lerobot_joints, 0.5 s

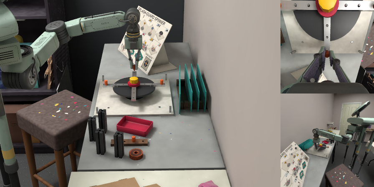R joints -50 98 81 82 -97 -100 87, 797 87 101, 0 0 -100, -86 51 0, 11. Torso joints 618. Base. Camera -73 -1501 908, 44 77 -47, 86 -50 -2
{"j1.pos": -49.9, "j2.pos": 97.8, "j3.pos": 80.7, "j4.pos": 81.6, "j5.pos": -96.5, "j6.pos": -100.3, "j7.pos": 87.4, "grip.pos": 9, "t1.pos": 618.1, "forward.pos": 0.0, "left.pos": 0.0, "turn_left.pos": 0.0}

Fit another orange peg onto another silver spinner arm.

{"j1.pos": -50.2, "j2.pos": 97.7, "j3.pos": 81.6, "j4.pos": 82.2, "j5.pos": -96.6, "j6.pos": -99.3, "j7.pos": 87.2, "grip.pos": 0, "t1.pos": 618.3, "forward.pos": 0.2, "left.pos": -0.1, "turn_left.pos": 0.0}
